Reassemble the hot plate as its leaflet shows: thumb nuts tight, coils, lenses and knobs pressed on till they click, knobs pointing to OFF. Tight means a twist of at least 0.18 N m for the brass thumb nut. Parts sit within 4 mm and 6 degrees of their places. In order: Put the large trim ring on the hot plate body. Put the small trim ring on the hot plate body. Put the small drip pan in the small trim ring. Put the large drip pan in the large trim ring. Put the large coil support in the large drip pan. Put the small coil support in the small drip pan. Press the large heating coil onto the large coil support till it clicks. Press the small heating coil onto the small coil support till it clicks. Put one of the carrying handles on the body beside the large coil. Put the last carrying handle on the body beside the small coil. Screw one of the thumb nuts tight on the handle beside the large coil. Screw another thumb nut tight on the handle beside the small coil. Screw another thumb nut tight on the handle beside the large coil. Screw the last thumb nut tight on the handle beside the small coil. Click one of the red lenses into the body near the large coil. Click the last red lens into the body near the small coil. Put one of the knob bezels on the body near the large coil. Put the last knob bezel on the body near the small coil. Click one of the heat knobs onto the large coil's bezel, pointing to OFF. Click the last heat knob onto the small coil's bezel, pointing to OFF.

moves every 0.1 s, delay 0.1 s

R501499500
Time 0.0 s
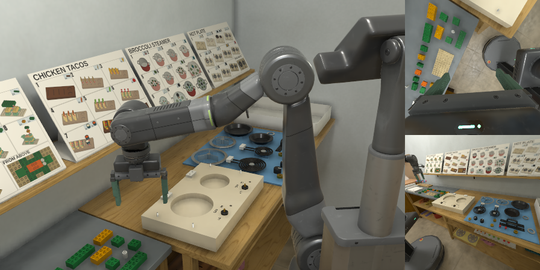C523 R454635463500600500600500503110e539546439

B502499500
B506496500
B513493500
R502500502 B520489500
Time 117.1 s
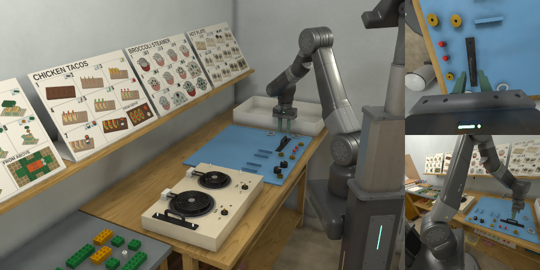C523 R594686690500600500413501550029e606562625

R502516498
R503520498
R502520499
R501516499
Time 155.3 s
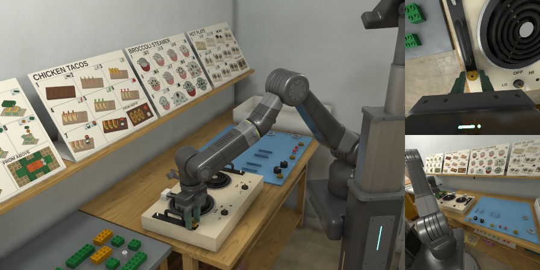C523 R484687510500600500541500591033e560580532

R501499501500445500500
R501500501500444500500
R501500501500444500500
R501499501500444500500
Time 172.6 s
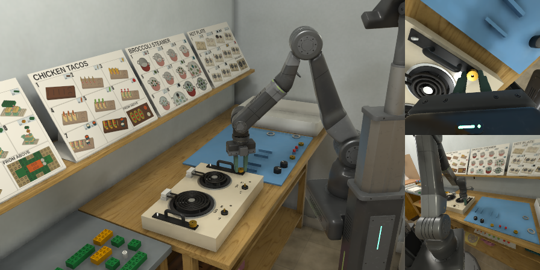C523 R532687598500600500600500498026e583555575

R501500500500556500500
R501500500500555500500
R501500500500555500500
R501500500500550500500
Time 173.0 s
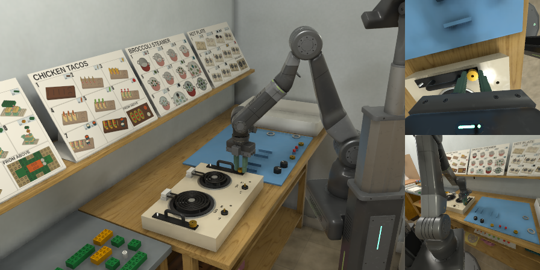C523 R532687598500600500567500425026e583555575

R501500500500543500510
R501500500500531500507
R501500500500519500500
R501500500500509500500
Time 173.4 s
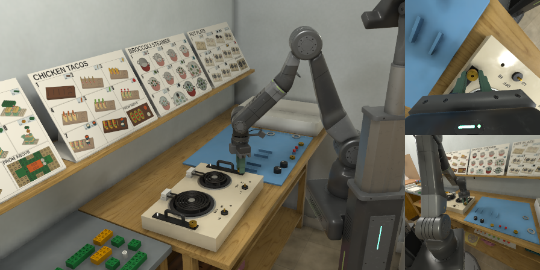C523 R532687598500600500517500401036e583555575

hold
hold
hold
hold
hold
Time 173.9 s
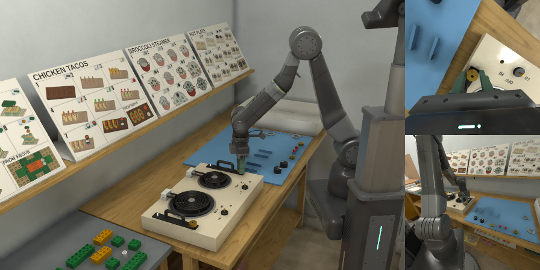C523 R532687598500600500512500401033e583555575

R501500501500477501500
R501500501500454501500
R501499500500445500500
R501499500500445500500
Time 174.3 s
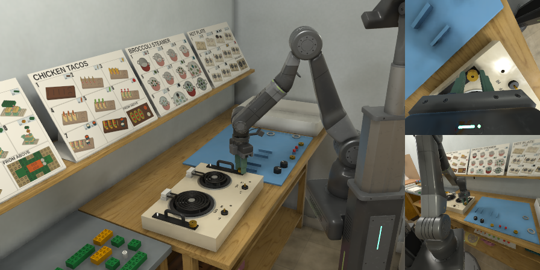C523 R532687598500600500553500415033e583555575

R501500500500444500500
R501500500500444500500
R501500500500444500500
R501499500500444500500
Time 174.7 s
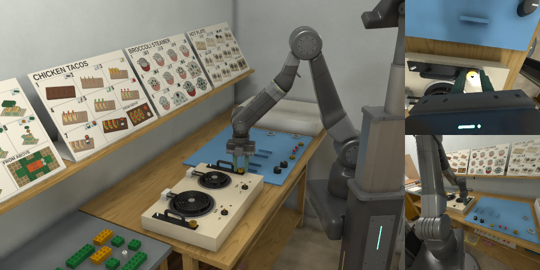C523 R532687598500600500600500492033e583555575

R501499500500444500500
R500500500500445500500
R500500501500445500500
R501500501500444500500
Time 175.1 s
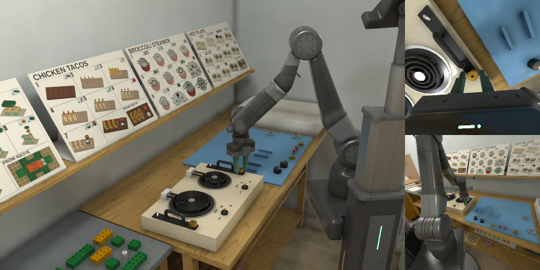C523 R532687598500600500580500560033e583555575

R501499500500444500500
R501499500500444500500
R501499500500444500500
R501500500500444500500
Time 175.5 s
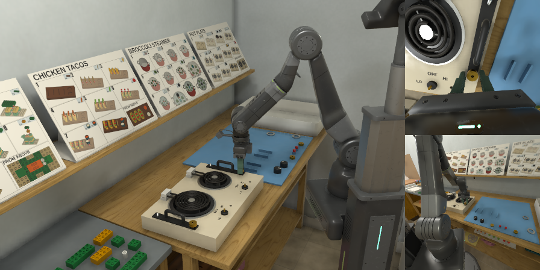C523 R532687598500600500499500600033e583555575

R501500500500444500500
R501500500500445500500
R501499500500445500500
R501499500500444500500
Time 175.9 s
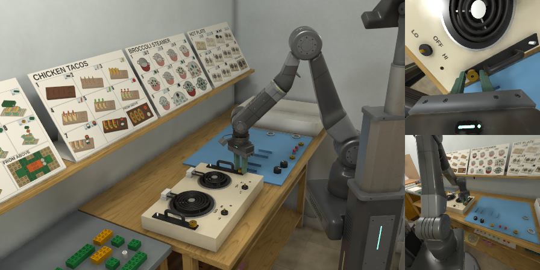C523 R532687598500600500433500574033e583555575

R501499500500444500500
R501500501500444500500
R501500501500444501500
R501500500500444501500
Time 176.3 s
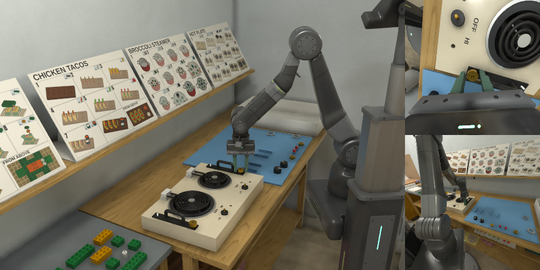C523 R532687598500600500401500490033e583555575

R501499500500445500500
R501499500500448500467
R501500500500462500500
R501500500500478500500
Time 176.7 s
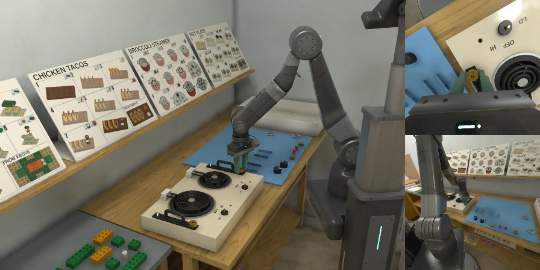C523 R532687598500600500429500430033e583555575

R500500500500491500500
hold
hold
R501499501500523500500
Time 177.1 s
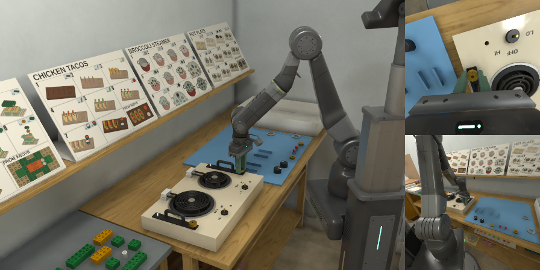C523 R532687598500600500438500421026e583555575

R501499501500545500500
R501499501500554500500
R501499501500556500500
R501499501500556500500
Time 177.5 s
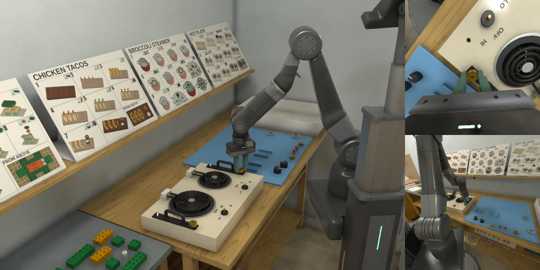C523 R532687598500600500404500473026e583555575

R501499501500556500500
R501499501500556500500
R501499501500556500500
R501499501500556500500
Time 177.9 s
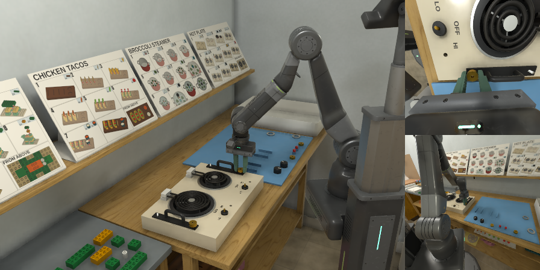C523 R532688598500600500415500553026e583555575

R501499501500556500500
R501499501500556500500
R501499501500556500500
R501499501500556500500
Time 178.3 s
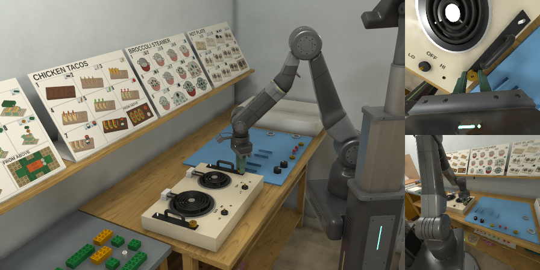C523 R532688598500600500482500598026e583555575

R502499500500556500500
R502499500500556500500
R502499500500556500500
R501499500500556500500
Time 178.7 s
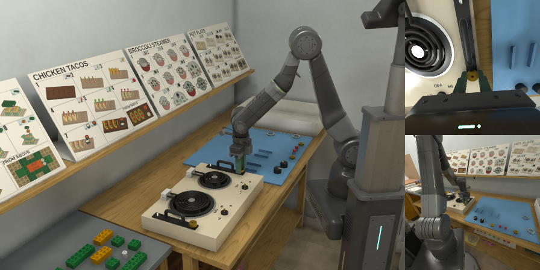C523 R532688598500600500561500579026e583555575

R501499500500556500500
R501499500500556500500
R501499500500556500500
R501499500500556500500
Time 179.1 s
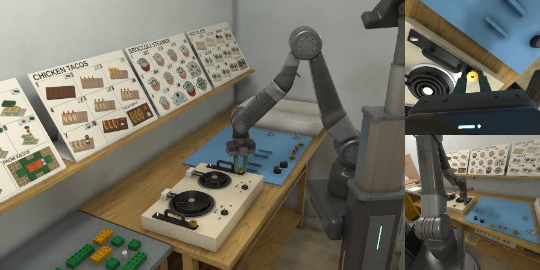C523 R532688598500600500600500508026e583555575

R501499500500556500500
R501499500500556500500
R501499500500556500500
R501499500500555500500
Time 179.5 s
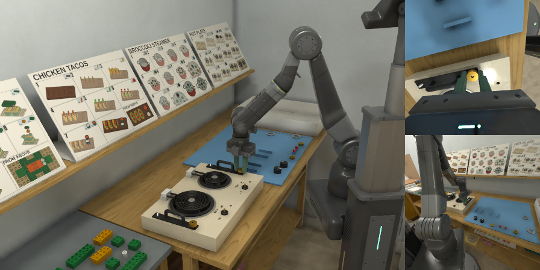C523 R532688598500600500573500432026e583555575

R501499500500552500510
R501499500500538500507
R501498500500521500500
R501498500500509500500
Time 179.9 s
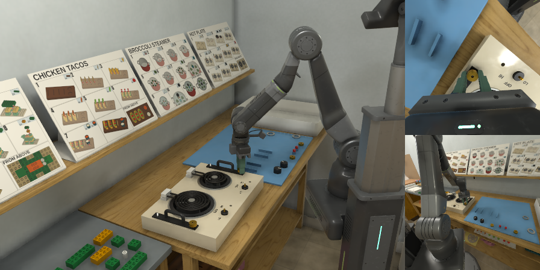C523 R532688598500600500517500401026e583555575

R501499500
hold
hold
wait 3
R501500500500477500500
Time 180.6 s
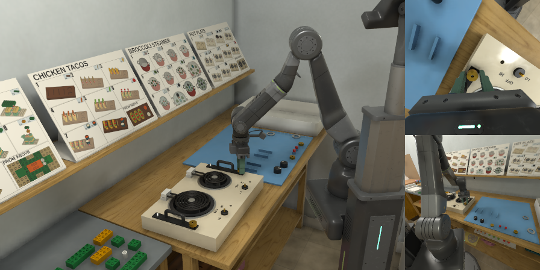C523 R532687598500600500513500401033e583555575

R501499500500455500500
R501499500500446500500
R501499501500444500500
R501500501499444500500
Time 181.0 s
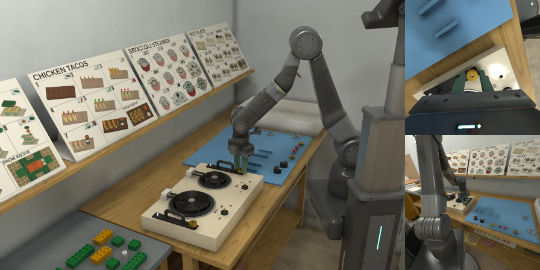C523 R532687598500600501569500428033e583555575

R501500500499444500500
R500500500500444500500
R500499500500444500500
R501499500500444500500
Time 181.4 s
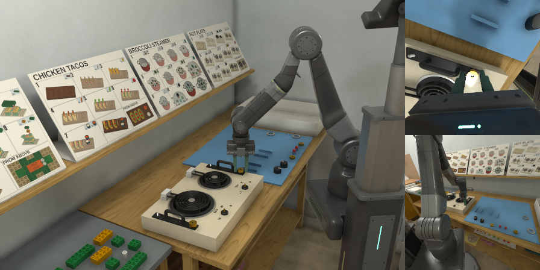C523 R532687598500600500599500513033e583555575

R501500500500445500500
R501500500500445500500
R501499500500444500500
R501499500500444500500
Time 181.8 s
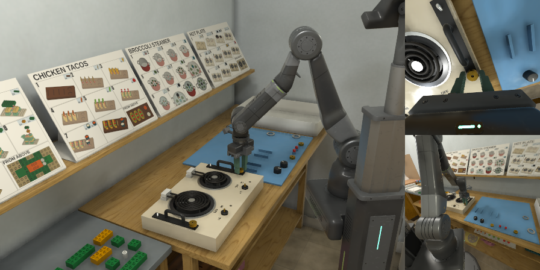C523 R532687598500600500566500575033e583555575

R501500500500444500500
R501500501500444500500
R501499501500444500500
R501499500500444500500
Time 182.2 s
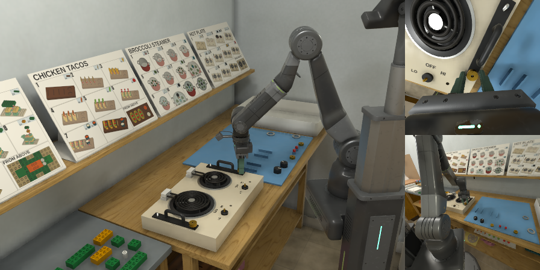C523 R532687598500600500488500599033e583555575

R501500500500444500500
R501500500500445500500
R501500500500445500500
R501499500500444500500
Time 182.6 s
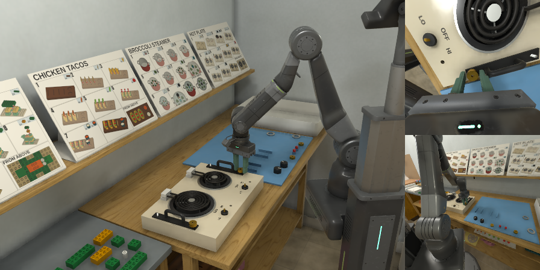C523 R532688598500600500413500550033e583555575

R501499500500444500500
R500499500500444500500
R500500500500444500500
R501500501500445501500
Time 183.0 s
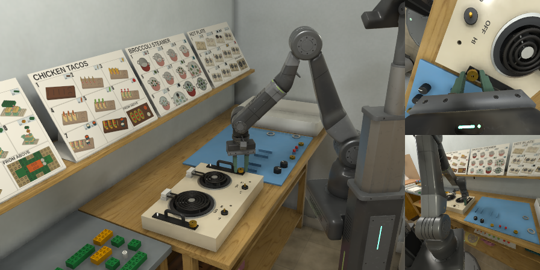C523 R532687598500600500402500479033e583555575

R501499501500448501467
R501499500500462500500
R501500500500478500500
R501500500500491500500
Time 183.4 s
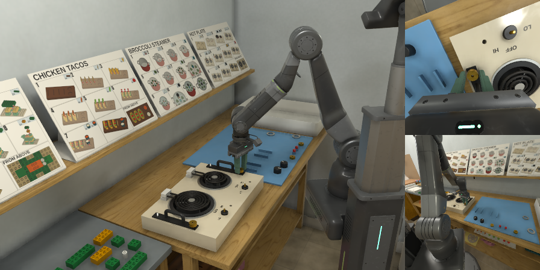C523 R532687598500600500437500422033e583555575

hold
hold
hold
hold
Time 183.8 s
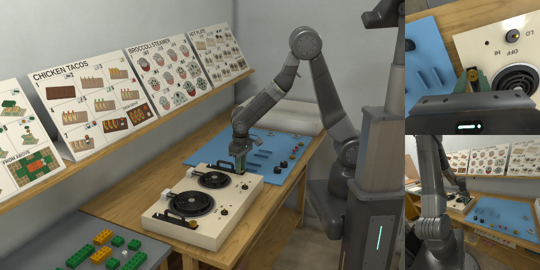C523 R532687598500600500438500421025e583555575

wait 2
R501499500500522500500
R501499500500545500500
R501499500500555500500
R501499500500556500500
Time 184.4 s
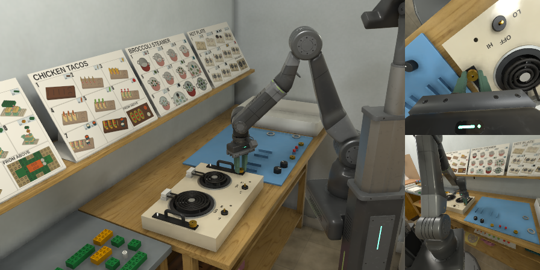C523 R532687598500600500407500463025e583555575

R501499500500556500500
R501499501500556500500
R501499501500556500500
R501499500500555500500
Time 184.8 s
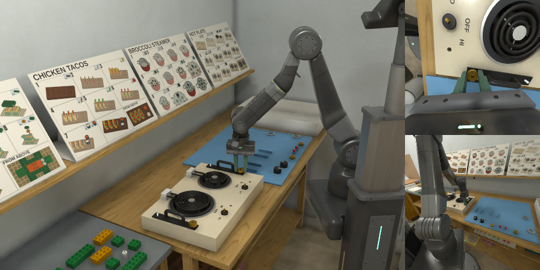C523 R532687598500600500410500544025e583555575

R501499500500555500500
R501499500500556500500
R501499500500556500500
R501499500500556500500
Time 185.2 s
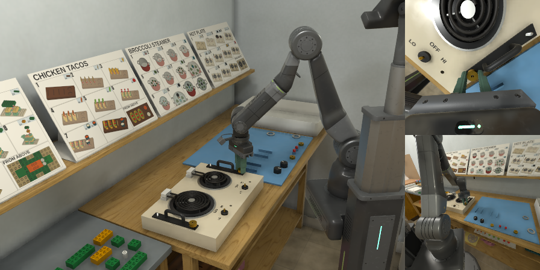C523 R532688598500600500472500596025e583555575

R501499500500556500500
R501499500500556500500
R501499500500556500500
R501499500500556500500
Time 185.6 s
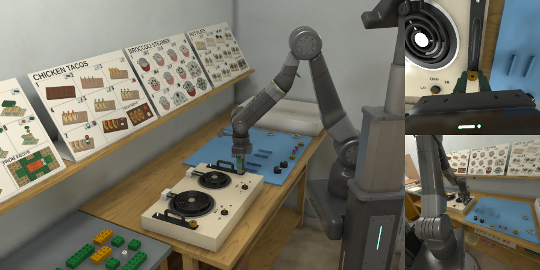C523 R532688598500600500552500585025e583555575

R501499500500556500500
R501499500500556500500
R501499500500556500500
R501499500500556500500
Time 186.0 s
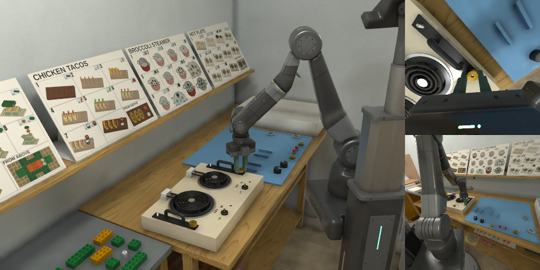C523 R532688598500600500598500519025e583555575

R501499500500555500500
R501499500500555500500
R501499500500556500500
R501499500500556500500
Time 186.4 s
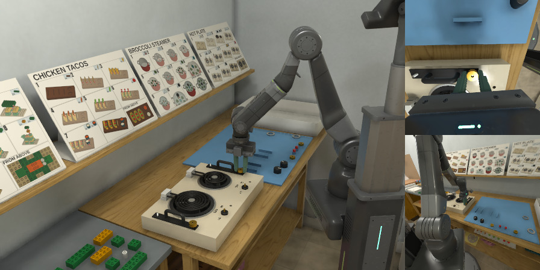C523 R532688598500600500586500449025e583555575

R501499500500556500500
R501499500500553500510
R501499500500538500508
R501499500500521500500
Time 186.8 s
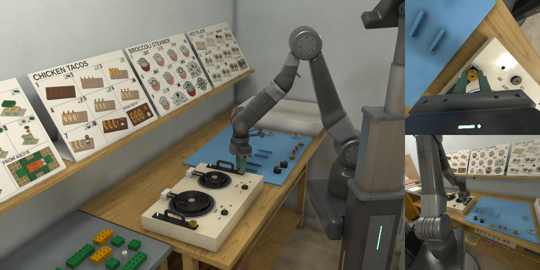C523 R532688598500600500521500402025e583555575

R501499500500509500500
hold
hold
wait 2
R501499501500477500500
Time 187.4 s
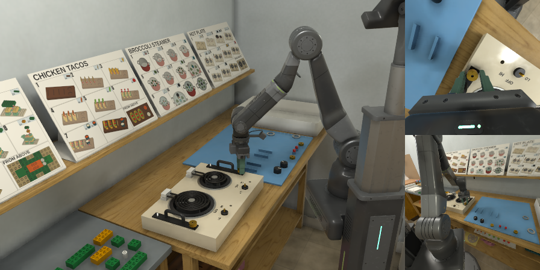C523 R532688598500600500513500401033e583555575

R501499501500454500500
R501499500500445500500
R501500500500445500500
R501500500500445500500
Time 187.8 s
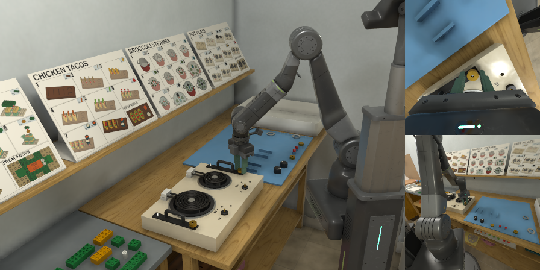C523 R532687598500600500562500421033e583555575

R501500500500444500500
R501499500500444500500
R501499500500444500500
R501499500500444500500
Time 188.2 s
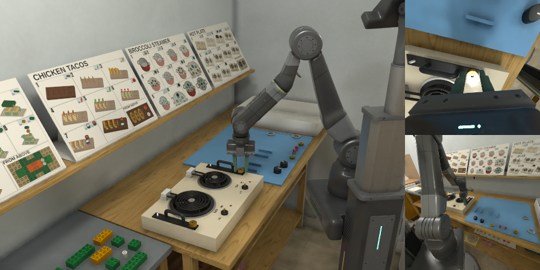C523 R532687598500600500600500503033e584555575

R501500500500444500500
R501500500500444500500
R501500501500445499500
R501499501500445499500
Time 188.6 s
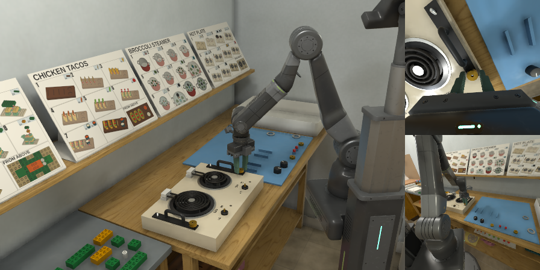C523 R532687598500600500573500569033e584555575

R500499500500444500500
R501499500500444501500
R501500500500444500500
R501500500500444500500
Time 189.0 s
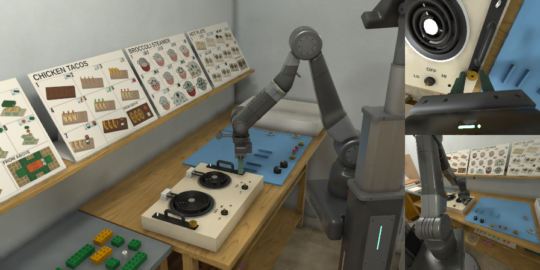C523 R532687598500600500488500599033e583555575

R500500500500444500500
R501499500500444500500
R501499500500444500500
R501499500500445500500
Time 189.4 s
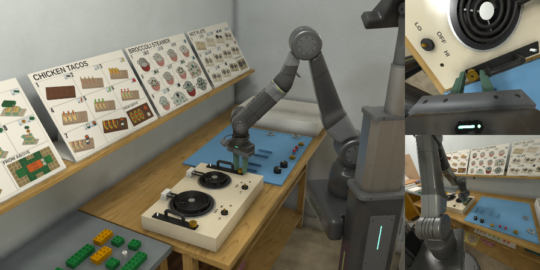C523 R532687598500600500425500566033e583555575

R501500500500445500500
R501500500500444500500
R501500501500444501500
R501499501500444501500
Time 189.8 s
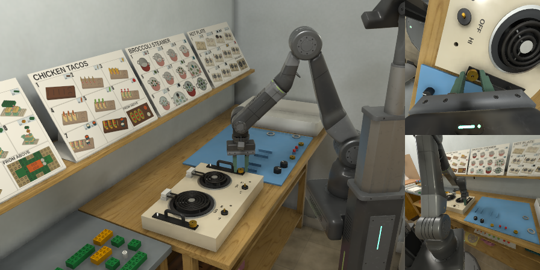C523 R532687598500600500402500479033e583555575

R501499500500448500467
R501500500500462500500
R501500500500479500500
R501499500500491500500
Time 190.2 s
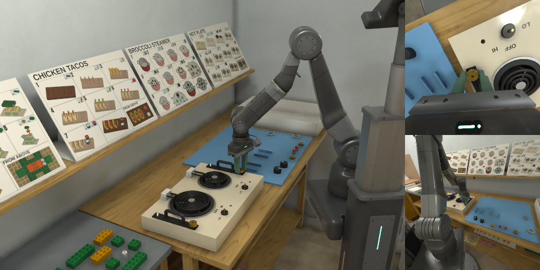C523 R532687598500600500433500426025e583555575

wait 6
R502499500
hold
hold
R502499500500515500500
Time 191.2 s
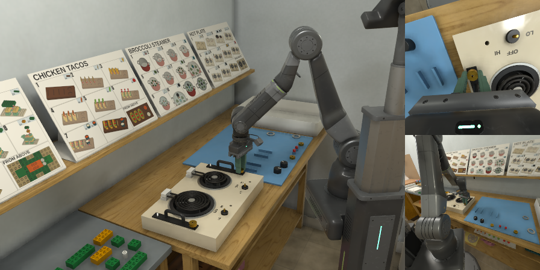C523 R532687598500600500439500421024e583555575

R502499500500531500500
R502499500500543500500
R502499500500551500500
R502499500500556500500
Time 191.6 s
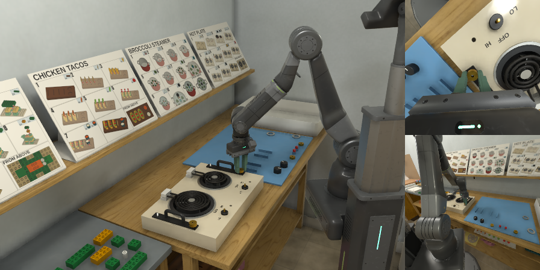C523 R532687598500600500409500458024e583555575

R502499500500557500500
R502499500500557500500
R502499500500556500500
R502499500500556500500
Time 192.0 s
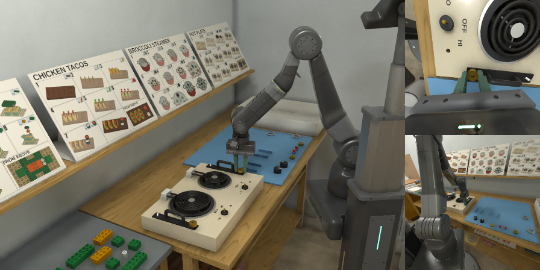C523 R532687598500600500412500548024e583555575

R502499500500557500500
R502499500500557500500
R502498500500557500500
R502498500500557500500
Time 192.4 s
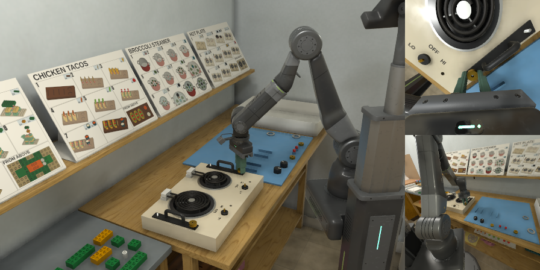C523 R532688598500600500467500594024e583555575

R502498500500556500500
R502498500500556500500
R502498500500557500500
R502498500500557500500
